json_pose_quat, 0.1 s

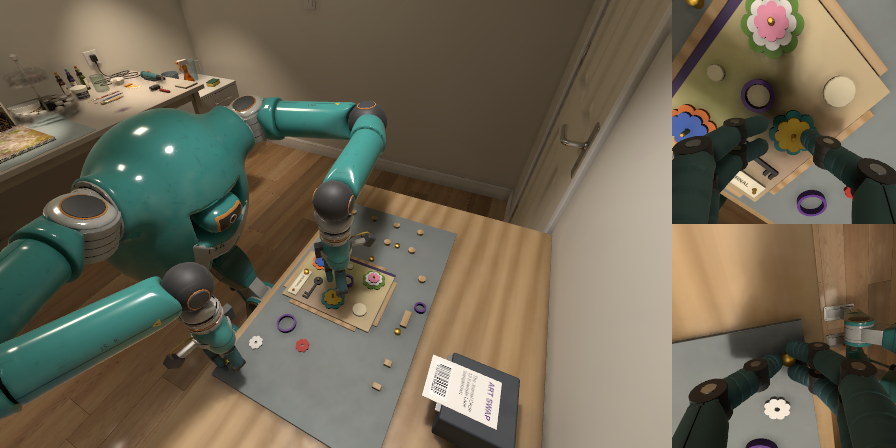R 353 -247 25, 0 -1 -100, -99 13 0, 3, tips 0 -10 145, 12 10 146, -12 10 146. L 468 -6 55, 0 0 -100, 66 -75 0, 28, tips 0 23 145, 12 -22 146, -12 -21 146. Base. Camera 690 -394 641, -36 64 -67, 88 47 -3
{"right": {"position": [0.353, -0.247, 0.025], "rotation": [0.001, 0.660, -0.751, 0.004], "gripper": 0.003, "thumb": [0.000, -0.010, 0.145], "index": [0.012, 0.010, 0.146], "middle": [-0.012, 0.010, 0.146]}, "left": {"position": [0.468, -0.006, 0.055], "rotation": [0.000, 0.936, 0.352, -0.001], "gripper": 0.028, "thumb": [0.000, 0.023, 0.145], "index": [0.012, -0.022, 0.146], "middle": [-0.012, -0.021, 0.146]}, "base": [0.000, 0.000, 0.000]}

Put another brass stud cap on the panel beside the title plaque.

{"right": {"position": [0.352, -0.246, 0.033], "rotation": [0.001, 0.660, -0.752, 0.004], "gripper": 0.000, "thumb": [0.000, -0.006, 0.144], "index": [0.012, 0.006, 0.145], "middle": [-0.012, 0.008, 0.145]}, "left": {"position": [0.478, 0.041, 0.062], "rotation": [0.000, 0.906, 0.424, -0.001], "gripper": 0.020, "thumb": [0.000, 0.019, 0.145], "index": [0.012, -0.017, 0.146], "middle": [-0.012, -0.016, 0.146]}}
